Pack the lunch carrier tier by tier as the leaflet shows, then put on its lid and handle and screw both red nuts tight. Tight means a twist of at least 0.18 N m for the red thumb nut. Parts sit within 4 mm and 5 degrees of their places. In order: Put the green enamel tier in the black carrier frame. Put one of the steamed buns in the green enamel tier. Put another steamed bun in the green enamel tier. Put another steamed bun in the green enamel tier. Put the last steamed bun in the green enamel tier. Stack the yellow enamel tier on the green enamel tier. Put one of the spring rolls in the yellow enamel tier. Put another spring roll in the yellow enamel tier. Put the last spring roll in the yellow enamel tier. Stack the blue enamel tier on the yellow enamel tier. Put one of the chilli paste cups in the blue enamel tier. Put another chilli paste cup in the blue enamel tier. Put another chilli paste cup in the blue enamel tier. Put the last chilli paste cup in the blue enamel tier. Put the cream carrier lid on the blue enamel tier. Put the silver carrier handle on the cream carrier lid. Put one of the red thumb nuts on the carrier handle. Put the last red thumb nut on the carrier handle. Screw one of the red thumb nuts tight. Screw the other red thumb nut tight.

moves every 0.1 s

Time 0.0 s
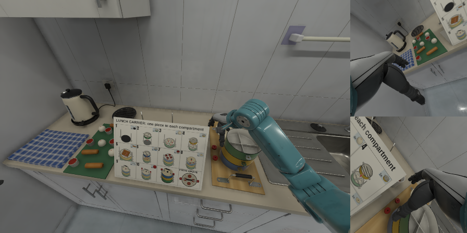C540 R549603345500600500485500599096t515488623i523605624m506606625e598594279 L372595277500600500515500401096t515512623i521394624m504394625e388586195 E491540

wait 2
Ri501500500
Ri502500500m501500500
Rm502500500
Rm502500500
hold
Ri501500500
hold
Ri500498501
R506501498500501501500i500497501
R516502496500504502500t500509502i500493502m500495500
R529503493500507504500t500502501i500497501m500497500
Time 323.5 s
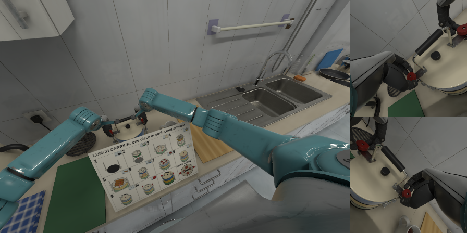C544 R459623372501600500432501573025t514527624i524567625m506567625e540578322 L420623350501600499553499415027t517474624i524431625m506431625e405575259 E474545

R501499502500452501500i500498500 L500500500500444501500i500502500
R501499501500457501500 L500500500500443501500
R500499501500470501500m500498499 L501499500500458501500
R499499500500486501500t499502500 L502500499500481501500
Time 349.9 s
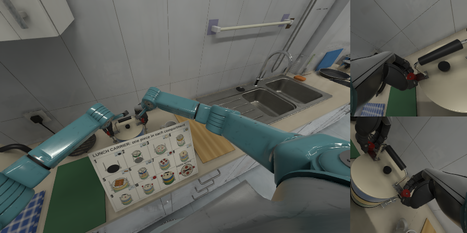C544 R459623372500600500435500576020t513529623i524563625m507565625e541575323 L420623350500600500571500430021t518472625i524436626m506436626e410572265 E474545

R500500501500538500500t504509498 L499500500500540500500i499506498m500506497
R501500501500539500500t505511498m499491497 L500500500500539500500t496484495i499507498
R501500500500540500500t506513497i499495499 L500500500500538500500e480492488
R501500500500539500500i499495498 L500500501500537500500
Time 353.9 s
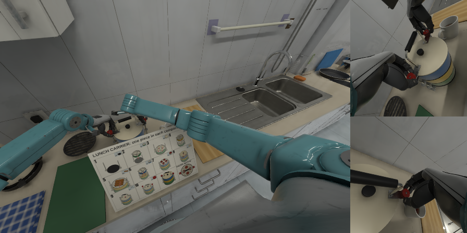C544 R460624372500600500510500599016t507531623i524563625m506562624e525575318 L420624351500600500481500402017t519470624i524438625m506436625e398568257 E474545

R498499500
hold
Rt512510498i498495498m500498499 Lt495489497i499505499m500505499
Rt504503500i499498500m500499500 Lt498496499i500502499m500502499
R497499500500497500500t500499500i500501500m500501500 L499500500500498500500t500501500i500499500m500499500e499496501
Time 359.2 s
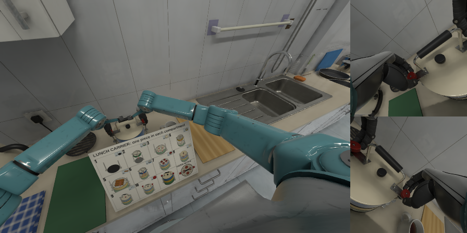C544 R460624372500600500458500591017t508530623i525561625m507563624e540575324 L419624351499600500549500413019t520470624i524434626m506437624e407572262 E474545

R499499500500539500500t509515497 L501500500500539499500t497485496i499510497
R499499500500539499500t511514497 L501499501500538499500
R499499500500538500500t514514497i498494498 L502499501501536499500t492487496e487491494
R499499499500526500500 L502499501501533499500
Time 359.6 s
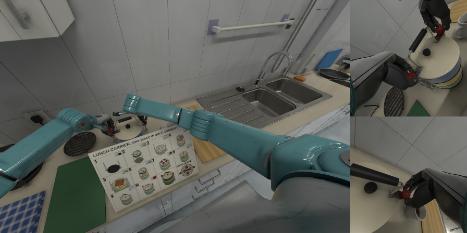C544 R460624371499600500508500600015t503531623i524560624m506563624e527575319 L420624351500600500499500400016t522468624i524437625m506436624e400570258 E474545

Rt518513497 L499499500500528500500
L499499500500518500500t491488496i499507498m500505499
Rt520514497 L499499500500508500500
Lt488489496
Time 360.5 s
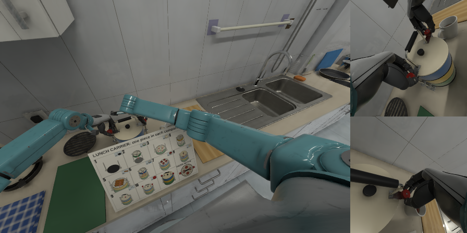C544 R459624371500600500512500599015t504531623i525560625m506562624e525574318 L419624352500600501479501402015t523467623i524438625m505436625e399569258 E474545

R500499499500501500500t506504500i499498500m500498500 L498500502499501500500t496497499i500502499m501502499
R500499499500481500500t500499500i500501500m500501500e520501509 L498500501500486500500t499500500i500499500m500499500e503507499
R500500499500458500500t501498500m500501500 L499500500500467500500t499501500m500498500
R500500499499445500500t501499500i500502500m500502500 L499500500500454500500t499501500i500498500m500497500
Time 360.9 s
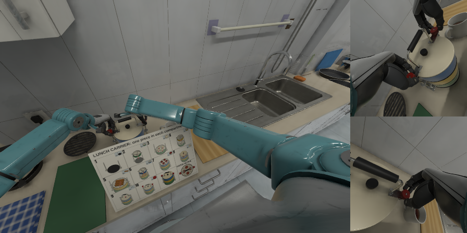C544 R460624371500600501485500599019t504529623i525562625m506563625e533575321 L419624352500600500499500400018t523469624i525436625m505435625e400571258 E474545

R500501499499443500500t500498500i500502500m500503500 L499500500500449501500t499502500i500498500m500498500
R500500499500445500500t501496500i500505500m500505500 L500500501500455500500t500503500i500497500m500497500
R500500500500450501500t504498501i500503500m500502500 L501500501500464500500i500497500
R500499501500464501500 L500500500500470501500m500499500
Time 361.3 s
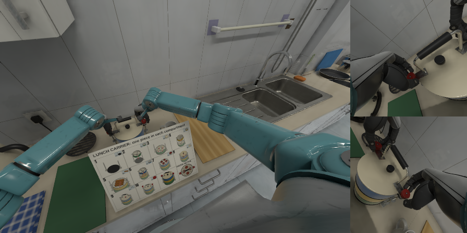C544 R460624371501600500421501561026t505526623i525566625m506567625e544573325 L419624352501600500558499419025t523472624i525433625m505431625e408574262 E474545

R500499501500479501500t510504501i499498500m501498500 L500500500500472501500t499499500i499500500m500502500
R500500500500490500500t508505501i499496501m501496501 L500500500500475500500t496500500
R500500500499496500500t506502500i499500500m500501500 L501500500500479500500t493499500i499502500m501501500
R499500499t503506499i499499500m500500499 L501500500500488501500t494497500i500504500m501504500
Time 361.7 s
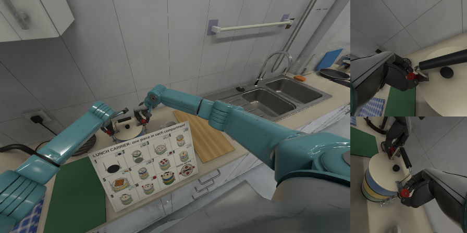C544 R460624371500600500410500544022t513528625i524565626m507565625e544572326 L419624352501600500583500445023t519472624i524433625m505433625e417573268 E474545

Rt503510497i499497498m500498498 L500500500500498501500
Rt503514496i499495498m500495498 L499500499500515500500t498501500i500504500m501499500
Rt503514496i499494498 L499501499500530500500t499497499i499500500m500501499e472502484
Rt503514496 L499501499500538500500t500491498i499503499m500503499
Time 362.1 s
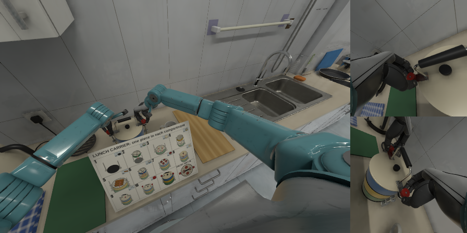C544 R460624371500600500410500544019t512530624i523565625m507564624e544572326 L419624352500600500573500432022t516472624i524436625m506434625e412574265 E474545

Ri499493498m499496499 L500500500499540500500t500484496i499506498m500507498
L500500500500539499500i499507498m500506498
L500500500500538499500t498485496i499508498m500506498
L500500500500538499500t495486495
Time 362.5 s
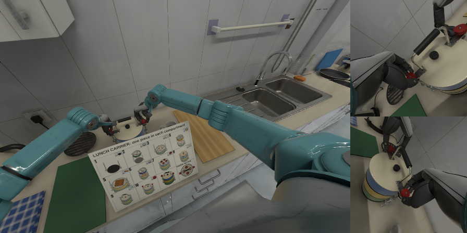C544 R460624371500600500410500544019t512530624i523565625m506563624e544572326 L419624352500600500526500403017t520468624i523436625m506435625e403573259 E474545

L499500500500536500500t494487496m500507498
L498500500501532500500
L498499500501528499500
L498499500500517499500t490489496
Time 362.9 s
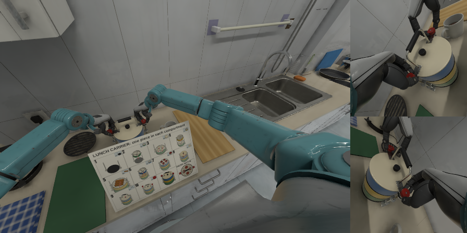C544 R460624371500600500410500544019t512530624i523565625m506563624e544572326 L419624352500600500481500402014t524466624i524437625m505436625e400571258 E474545

L499499501500507500500
Lt486490496
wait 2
Lt493495499i500503499m501502499
Lt501500500i500499500m500501500
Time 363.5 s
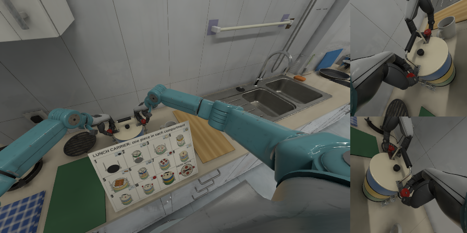C544 R460624371500600500410500544019t512530624i523565625m506563624e544572326 L419624352500600500475500403014t525467624i524438625m505437625e400570258 E474545

Lt500501500m500499500
Lt499501500i500498500m500498500
Lt498502500i500498500m500497500
Lt498503500i500497500m500497500
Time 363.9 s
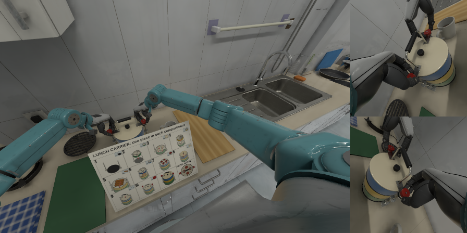C544 R460624371500600500410500544019t512530624i523565625m506563624e544572326 L419624352500600500475500403019t526469624i524435625m505434625e400570258 E474545

hold
Lt499502500m500499500
hold
Lt496502500i500499500m501500500
Lt493503500i500498500m501499500
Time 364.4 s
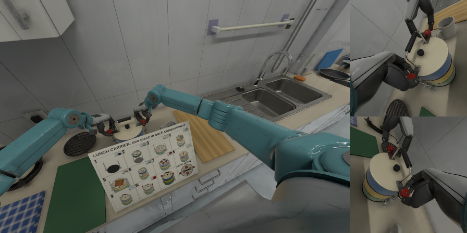C544 R460624371500600500410500544019t512530624i523564625m506563624e544572326 L419624352500600500475500403024t522472624i524433625m505432625e400570258 E474545

hold
Lt495502500
hold
hold
L499501500
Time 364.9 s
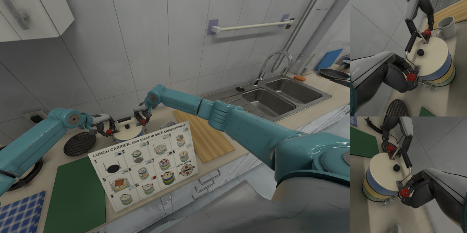C544 R460624371500600500410500544019t512530624i523564625m506563624e544572326 L419624352500600500475500403028t517474624i524431625m506432625e400570258 E474545

L498501500500499500500
L498501500500488500500t499501500
L499500500500475500500t499500500i500501500e497500498
Rt502514496m500496498 L500500500500465500500t499497500m500501500
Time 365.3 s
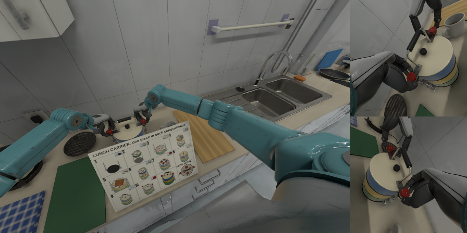C544 R460624371500600500410500544019t512530624i523564625m506563624e544572326 L418624352500600500491500400028t516475624i524431625m506432625e400570258 E474545

L500499501500462500500t499500500
L500500501500474500500t499497500i500504500m501504500
L500500501500489500500m501504500
L500500500500498500500i500504500m500504500
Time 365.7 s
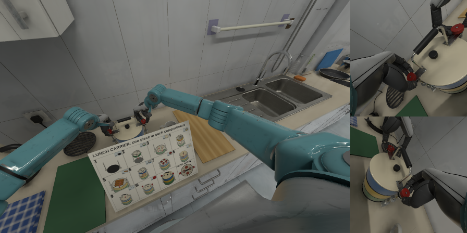C544 R460624371500600500410500544018t512530624i523564625m506563623e544572326 L418624352500600500528500404023t515473624i524435625m507435625e402572259 E474545

L500500500500502500500t500502500i500504500m500499500
L500500500500509500500t501497500i500501500m500502500
L499500500500517500500t501487497i499505499m500506498
L499500500500521500500t502479494i498508497m499510496
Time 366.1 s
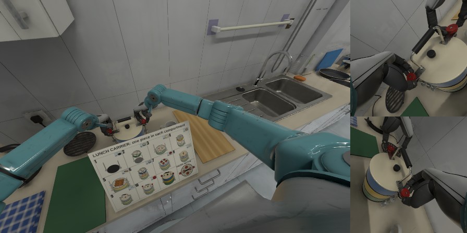C544 R460624371500600500410500544018t511530624i523564625m506563623e544572326 L418624352500600500516500401021t516472624i524437625m507436625e401571258 E474545

L499500500500521500500t501485496i499507498m499507497
L500500500500520500500t499484495i499508497m500508497
L500500500500518499500t497481494i499510497m500508497
L500500500500517499500t496479492i499511496m500508496
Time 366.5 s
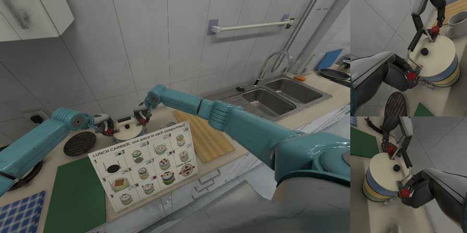C544 R460624371500600500410501544018t511530624i523564625m506563623e544572326 L418624352500600500488500401019t520471624i523436625m506438624e400570258 E474545

L501499500501516500500t495479493
L501499500501510500500m500507497
Lt494480493i498513496
Ri500495499
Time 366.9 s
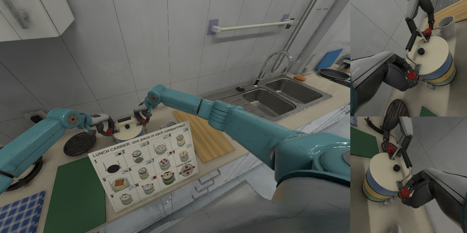C544 R460624371500600500410501544018t511530624i523564625m506563623e544572326 L418624352500600501474501403018t520470624i524435625m506439624e400569258 E474545

L502499500500501500500
hold
Lt493480493i499513496
Lt496490497i500507498m500503499
Lt501500500i499500500m500501500
L502499500500493500500t500501500i500499500m500499500
L502500500499479500500t500501500i500498500m500498500
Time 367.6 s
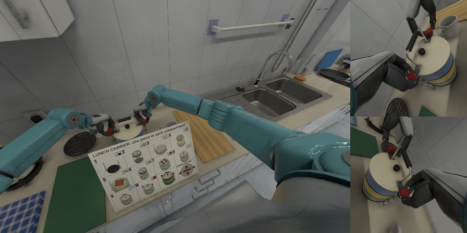C544 R460624371500600500410501544018t511530624i524564625m506563623e544572326 L418624352500600500481500402022t519473624i523434625m505437625e400570258 E474545

L501500499499467500500t500501500i500498500m500497500
L501500500500459500500t500501500i500498500e506504503
L500500500501457500500t500500499i499500500m500500499
L500500500501458500500i500501500
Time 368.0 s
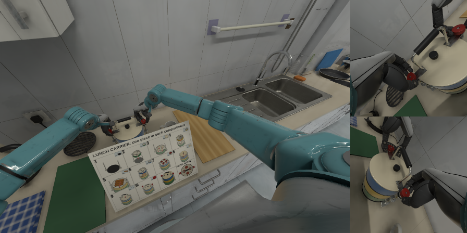C544 R460624371500600500410500544018t512530624i524564625m506563623e544572326 L418624352501600500536500407025t519473624i523432625m505434625e402571259 E474545

L499500500500468501500t496497500i501505500m501499500
L500500500500483501500t496498501m501498501
L499500500i501502500
Lt500494499i499503499m500503499
